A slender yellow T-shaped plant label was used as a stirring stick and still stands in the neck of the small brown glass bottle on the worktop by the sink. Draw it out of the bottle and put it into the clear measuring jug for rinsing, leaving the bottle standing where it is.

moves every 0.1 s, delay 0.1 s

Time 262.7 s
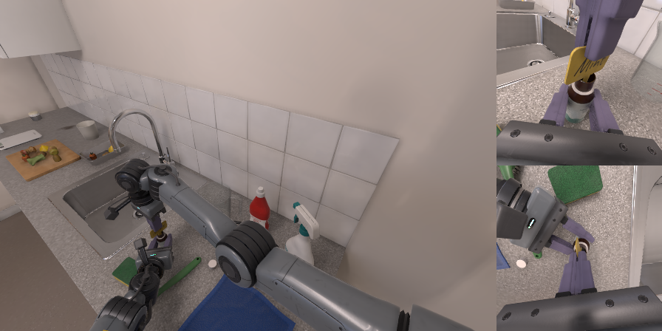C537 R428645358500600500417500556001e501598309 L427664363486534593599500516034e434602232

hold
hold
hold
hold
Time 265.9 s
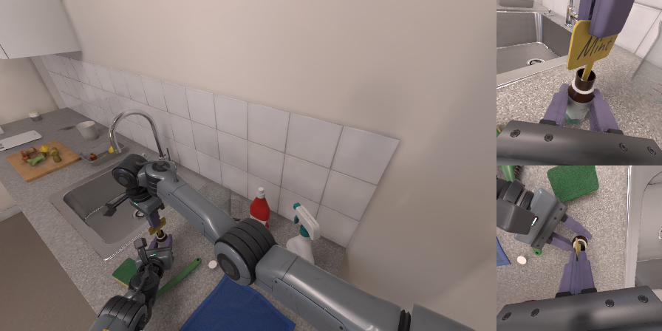C537 R428641359500600501417500556001e500596309 L427665363486535593599499515034e434603232

hold
hold
hold
hold
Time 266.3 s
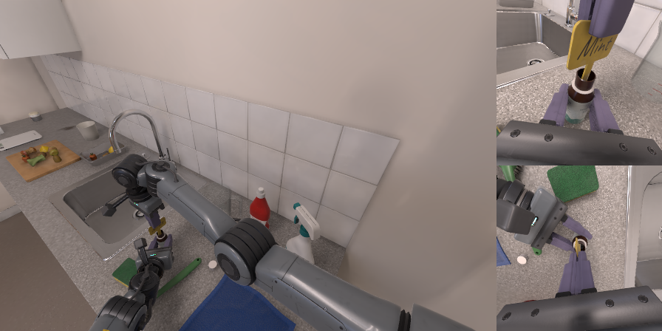C537 R428641359500600501417500556001e500596309 L427665363486535593599499515034e434602232

hold
hold
R501494497 L502511495
R501485497 L502507495
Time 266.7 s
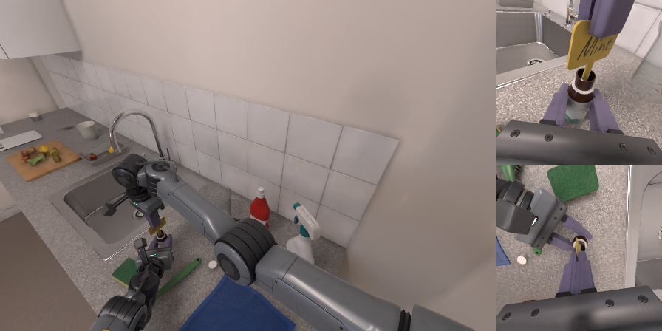C537 R428641359500600501417500556001e500596309 L427665363486535593599499515034e434602232

R501472498 L502503495
R503462501 L502500496498500500528
R510460509500499499500 L501498499
R520464517501499497500e504478510 L500497501
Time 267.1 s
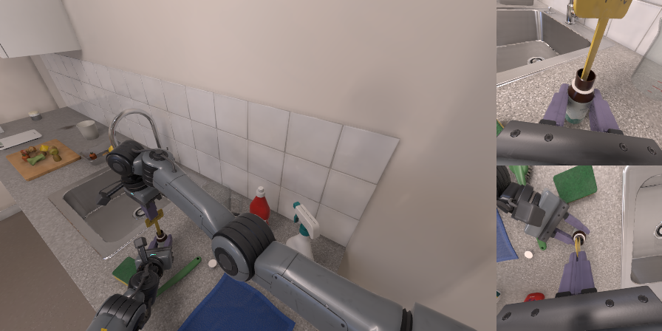C538 R428629359500600501417500556001e499591309 L428665362486537592599500515034e433601232

R529471524501499495500
R534478528501498495500
R538485530502497494500e514486517
R539489531502497494500e518480518 L501500498
